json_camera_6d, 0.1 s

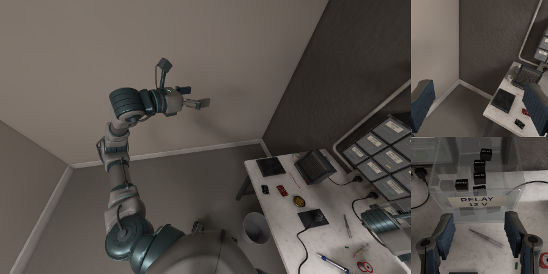R 744 333 570, 79 26 55, 19 76 -62, 58. L -21 -139 462, 77 -28 57, 61 55 -56, 96. Base. Camera 906, 0 -65 -76
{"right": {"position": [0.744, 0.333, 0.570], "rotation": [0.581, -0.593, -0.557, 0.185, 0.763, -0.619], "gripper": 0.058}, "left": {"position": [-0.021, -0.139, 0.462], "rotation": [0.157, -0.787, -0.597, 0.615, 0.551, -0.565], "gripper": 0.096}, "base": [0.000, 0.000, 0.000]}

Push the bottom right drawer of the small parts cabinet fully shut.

{"right": {"position": [0.746, 0.335, 0.569], "rotation": [0.581, -0.593, -0.558, 0.179, 0.761, -0.623], "gripper": 0.048}, "left": {"position": [-0.022, -0.139, 0.462], "rotation": [0.156, -0.786, -0.598, 0.614, 0.551, -0.565], "gripper": 0.096}, "base": [0.000, 0.000, 0.000]}
